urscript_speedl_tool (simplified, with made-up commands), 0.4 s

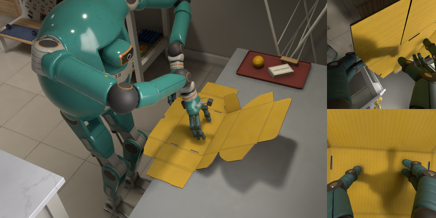R 79 1013 979, 34 92 -18, -37 -4 -93, 89, tips 0 -53 146, 12 52 147, -12 53 147. L -13 1033 1150, 2 70 -72, 62 -57 -54, 71, tips 0 45 145, 12 -43 147, -12 -43 146. Base. Camera 1835, -6 68 73, 100 8 0

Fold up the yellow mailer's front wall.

right: speedl(in_tool([-0.001, 0.000, 0.002, 0.00, 0.00, 0.00]), a=5)
right: rq_move(68)
right: set_thumb([0.000, -0.003, 0.000])
right: set_index([0.000, 0.000, 0.000])
right: set_middle([0.000, -0.001, -0.003])
left: speedl(in_tool([-0.012, 0.096, 0.005, -0.04, 0.04, -0.23]), a=5)
left: rq_move(110)
left: set_thumb([0.000, 0.000, 0.000])
left: set_index([0.000, 0.000, 0.000])
left: set_middle([0.000, 0.000, 0.000])
set_base([0.000, 0.000, 0.000])
